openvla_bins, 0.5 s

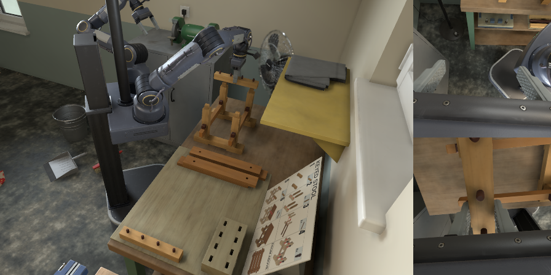R 153 -303 1452, -6 78 62, -37 56 -74, 34. L -321 -626 1643, 51 80 30, -43 55 -72, 110. Base. Camera 928, 5 -78 -62

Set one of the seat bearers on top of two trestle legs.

137 137 144 128 128 128 0 128 128 128 128 128 128 254 128 128 128
